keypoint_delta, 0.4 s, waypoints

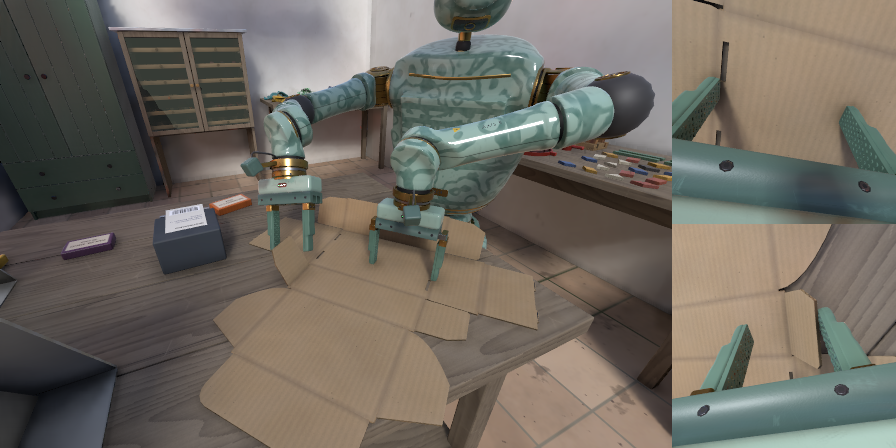R -87 298 470, 1 88 -47, -91 20 36, 60. L 124 349 472, -5 99 -10, -89 0 45, 110. Base. Camera 365, -1 48 88, 100 1 0

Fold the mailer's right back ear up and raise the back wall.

R526511461417525544507495514 L500515500498502504505501498 B500500500
